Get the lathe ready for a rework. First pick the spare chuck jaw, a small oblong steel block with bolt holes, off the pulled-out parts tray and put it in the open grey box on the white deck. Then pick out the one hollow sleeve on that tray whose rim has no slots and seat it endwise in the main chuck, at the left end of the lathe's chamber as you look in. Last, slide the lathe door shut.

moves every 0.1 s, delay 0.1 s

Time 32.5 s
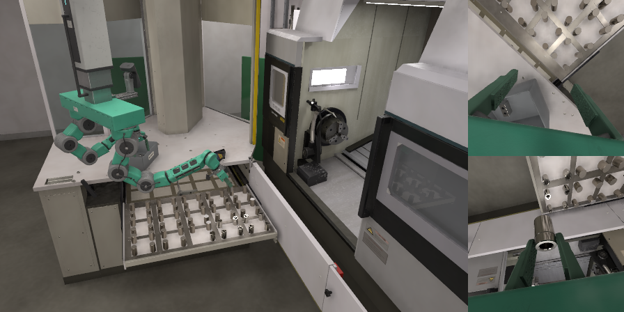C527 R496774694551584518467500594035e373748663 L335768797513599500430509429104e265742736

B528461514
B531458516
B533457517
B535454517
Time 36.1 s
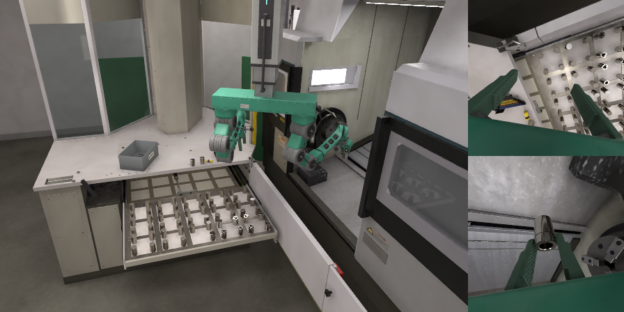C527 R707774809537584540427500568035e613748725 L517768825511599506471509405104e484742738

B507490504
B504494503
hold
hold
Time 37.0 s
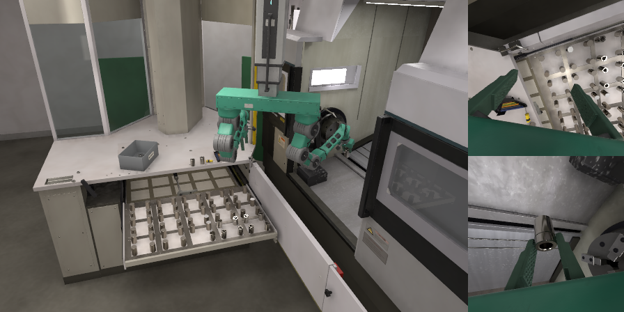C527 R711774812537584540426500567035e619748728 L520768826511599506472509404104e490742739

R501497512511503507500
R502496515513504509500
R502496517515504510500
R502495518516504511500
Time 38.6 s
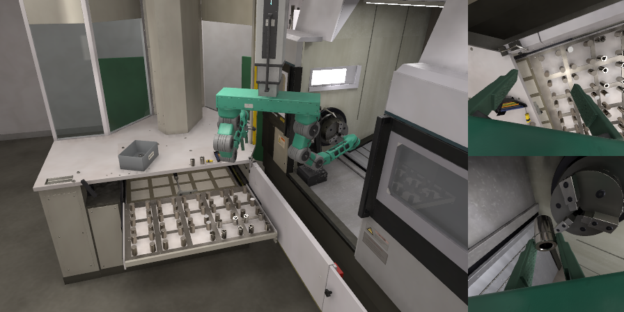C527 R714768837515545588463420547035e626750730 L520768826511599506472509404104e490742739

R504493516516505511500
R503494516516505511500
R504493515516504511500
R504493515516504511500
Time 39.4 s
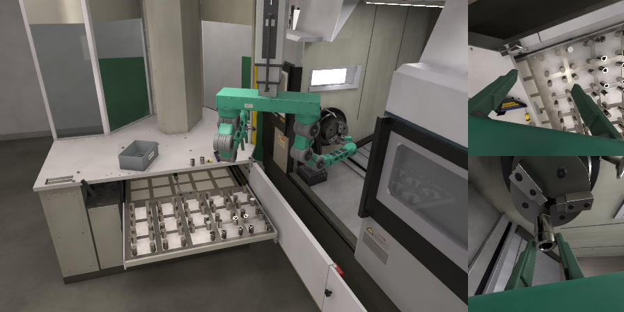C527 R717764850519509598493401510035e628753733 L520768826511599506472509404104e490742739

R498497520506502504500
R495498520
R494499517501500500500
R496500513
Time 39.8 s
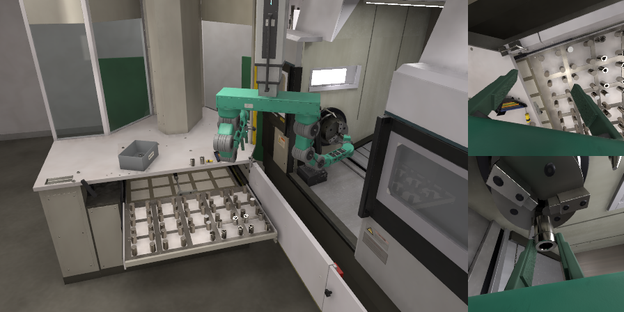C527 R717762857522501598500400501035e630753736 L520768826511599506472509404104e490742739

R498500507
hold
hold
R500499500
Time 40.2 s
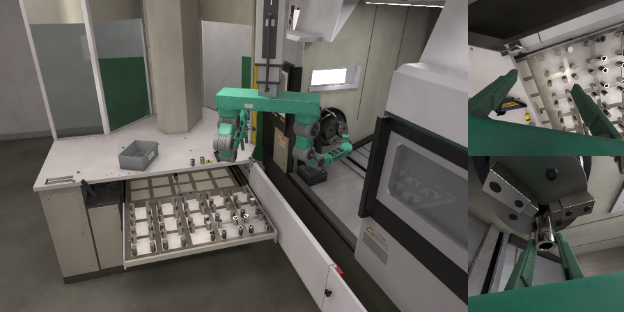C527 R716763860522500598500400500035e631753737 L520768826511599506472509404104e490742739

hold
hold
hold
R500498500
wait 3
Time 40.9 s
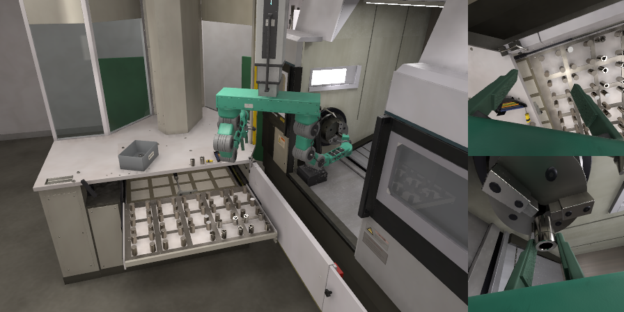C527 R716762860522500598500400500035e631753737 L520768826511599506472509404104e490742739

R501499501
R500500503
R499501504
R498501505
R498500505
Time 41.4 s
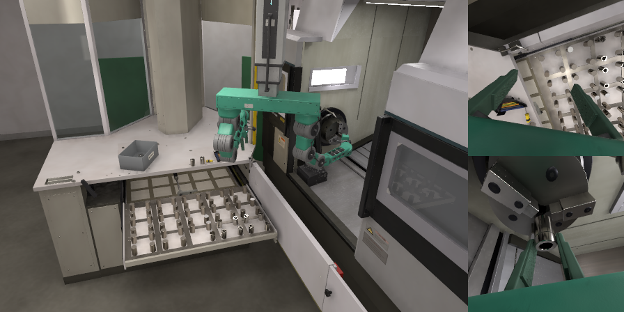C527 R716763862522500598500400500035e631753738 L520768826511599506472509404104e490742739

R499499506
R499499506
R499499506
R498499506
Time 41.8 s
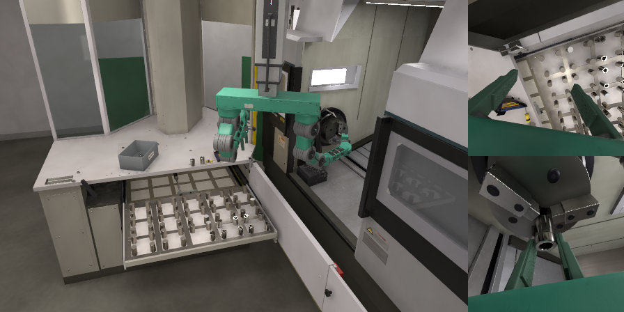C527 R715763864522500598500400500035e631753739 L520768826511599506472509404104e490742739

R498499506
R498499506
R499499506
R499499506
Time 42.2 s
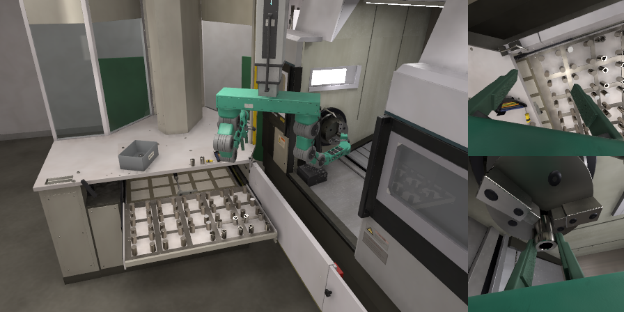C527 R714763866522500598500400500035e632752740 L520768826511599506472509404104e490742739

R499499506
R498499506
R498500506
R498499505
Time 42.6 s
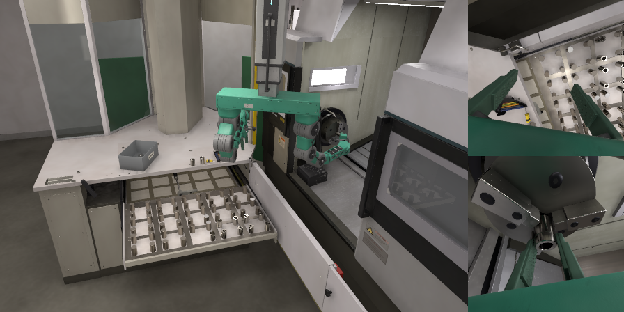C527 R714763868522500598500400500035e632752741 L520768826511599506472509404104e490742739

R499499505
R499498506
R499499506
R499499505
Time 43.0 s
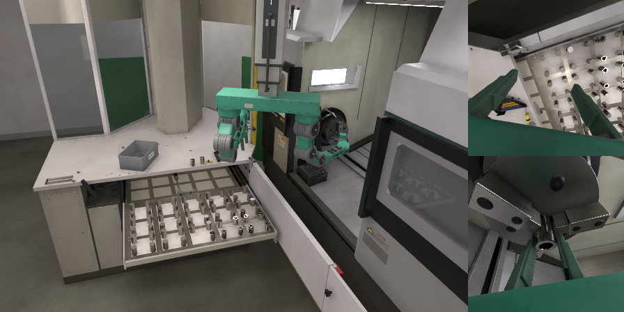C527 R713763870522500598500400500035e633751743 L520768826511599506472509404104e490742739

hold
R500499501
hold
hold
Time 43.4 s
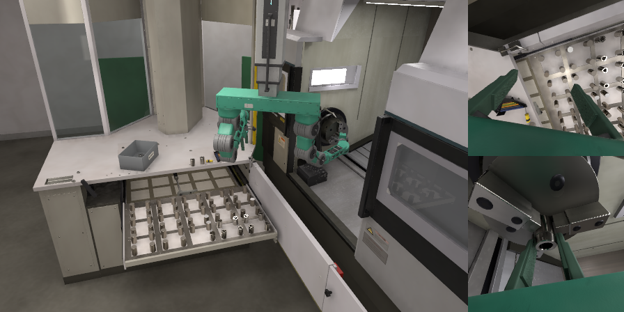C527 R713763870522500598500400500035e633751743 L520768826511599506472509404104e490742739

hold
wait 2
R499499501500500500515
hold
hold
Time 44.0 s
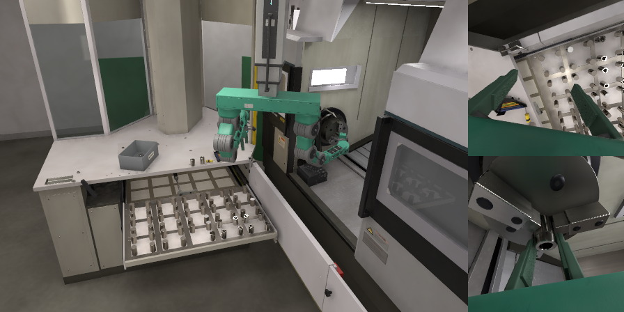C527 R713763870522500598500400500035e632751743 L520768826511599506472509404104e490742739

hold
hold
hold
R500501496
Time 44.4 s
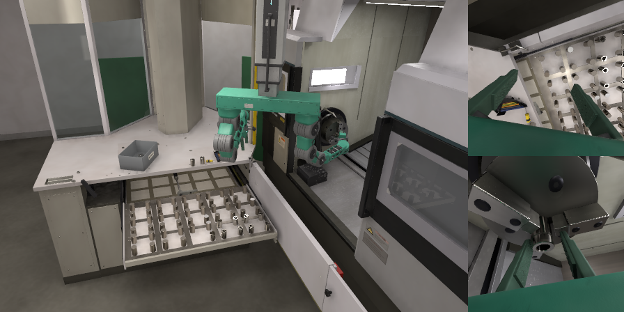C527 R713762871522500598500400500050e632751743 L520768826511599506472509404104e490742739

R502501486
R504501475
R504501467
R504499464499500499520
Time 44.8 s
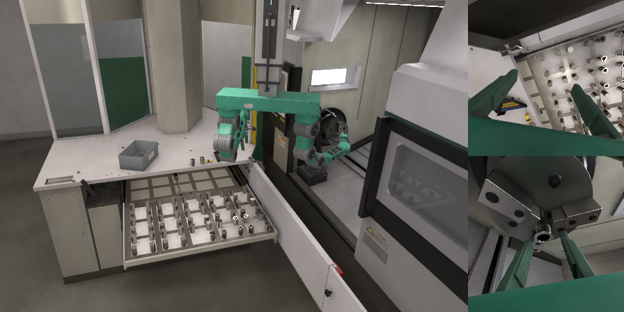C527 R714763864522500598500400500050e631753740 L520768826511599506472509404104e490742739

R504498462497500497500
R504496461495500494500
R503494461492500491500
R503493462489500488500
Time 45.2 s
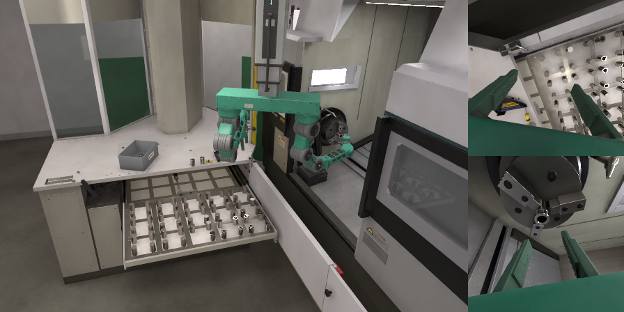C527 R715762849522504597495400505060e626755732 L520768826511599506472509404104e490742739

R503492463488500486500
R503492463487500485500
R503491464487500485500
R503491464487501485500
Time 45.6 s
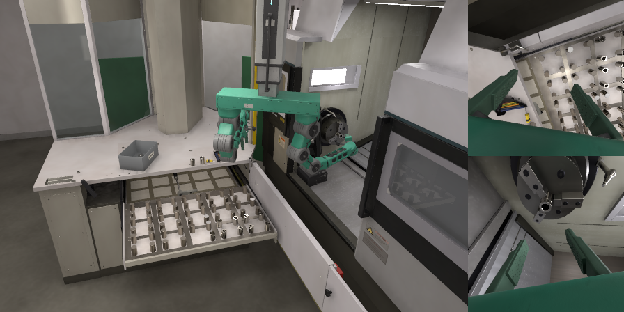C527 R716759834525516596477405522070e620755725 L520768826511599506472509404104e490742739

R503491463487501485500
R503491463486500485500
R503490463486500485500
R504490463487500485500
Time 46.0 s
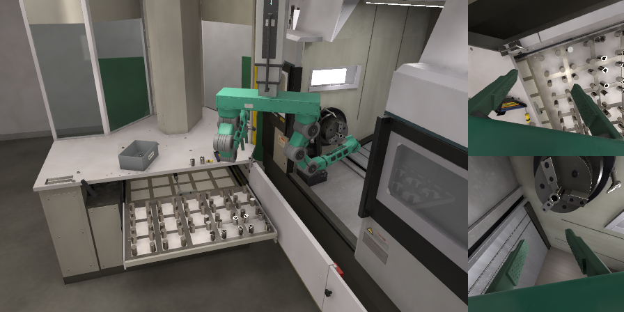C527 R717755819530528591459418539070e615754721 L520768826511599506472509404104e490742739

R503491462487501485500
R503490463487501485500
R503490463487500485500
R504490462487500486500
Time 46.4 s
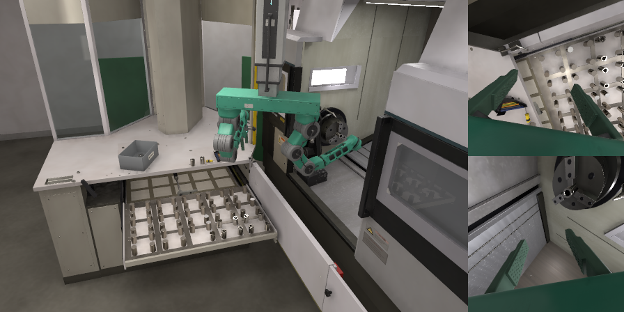C527 R718751804538537585444436553070e609753718 L520768826511599506472509404104e490742739

R504490462487500486500
R504490462486501485500
R504490462486501485500
R504489462487501485500
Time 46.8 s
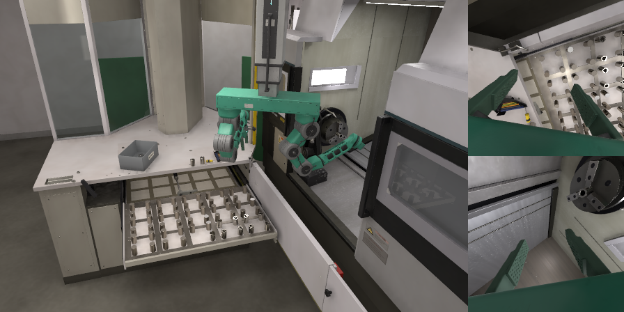C527 R719747789546544577434459563070e605753716 L520768826511599506472509404104e490742739

R505489462487501485500
R504489462487500486500
R504490466488500487500
R504491470490501488500
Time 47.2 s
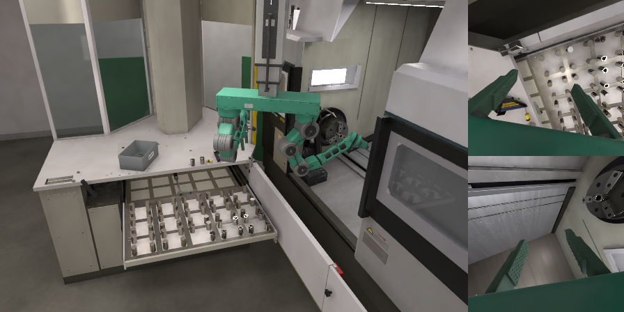C527 R720743774556547569429485568070e601752715 L520768826511599506472509404104e490742739

R503493477492501491500
R501496485495500495500
R501497493497500497500
hold
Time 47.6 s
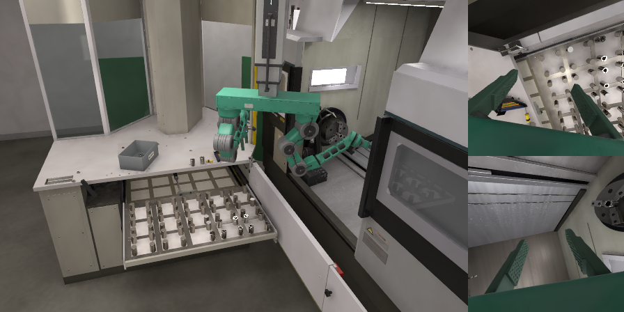C527 R721740766561547564428499569070e598752715 L520768826511599506472509404104e490742739

R500500500
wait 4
R500501499
hold
hold
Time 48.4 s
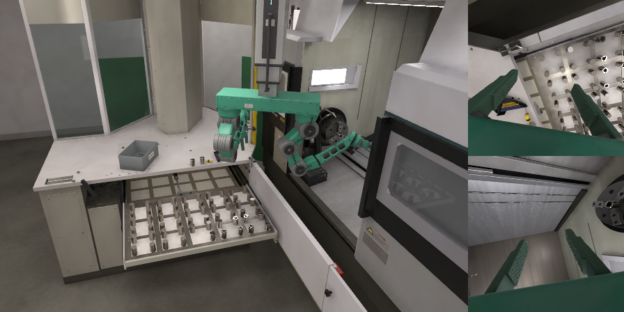C527 R721740765562547563428500570070e598752715 L520768826511599506472509404104e490742739

hold
B499501499
B496506494
B492513487
B486522479
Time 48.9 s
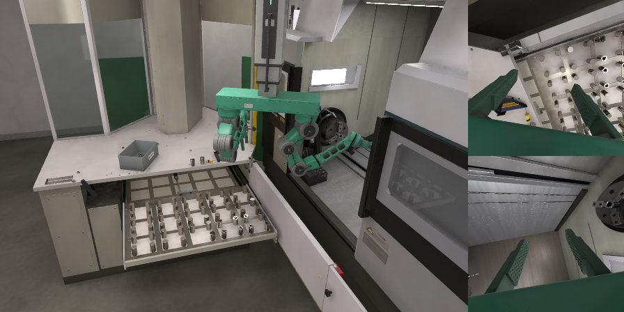C527 R721740764562547563429500570070e597752715 L520768826511599506471509405104e489742739

R499501500 B481531472
B476539464
B473544459
B470550453
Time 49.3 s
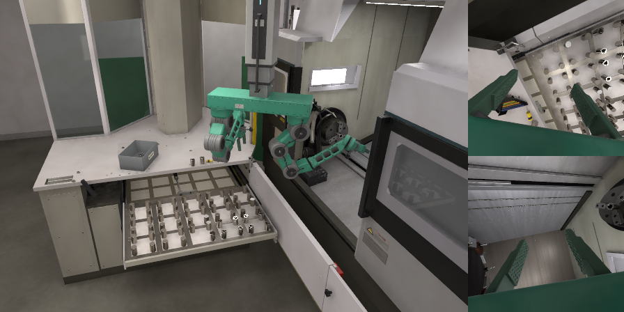C527 R708740745567547558435500576070e581752706 L514768824511599505464508407104e475742740

B468555449
B466558447
B466558446
B466558446
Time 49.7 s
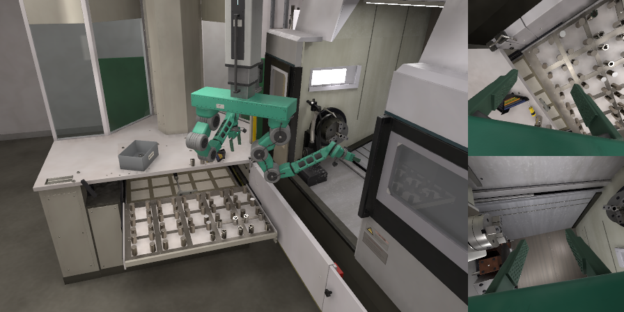C527 R683740714575547547447500584070e551752695 L502768821512599503450508414104e452742744

B467557447
B468554450
B471549454
B474544458
